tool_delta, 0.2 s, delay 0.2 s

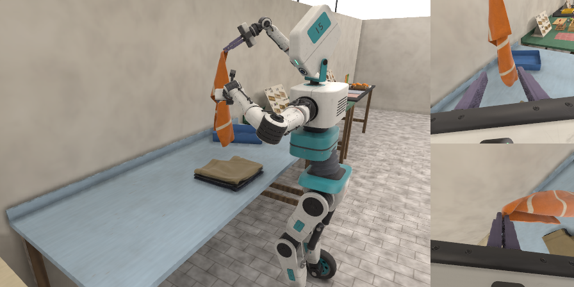R 60 40 1678, -84 53 -6, 53 85 4, 3. L 51 272 1398, -7 35 94, 100 0 7, 70. Base. Camera 1486, 0 34 94, 100 1 0

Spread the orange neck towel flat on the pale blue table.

R500500500500500500497 L515518539504506499493
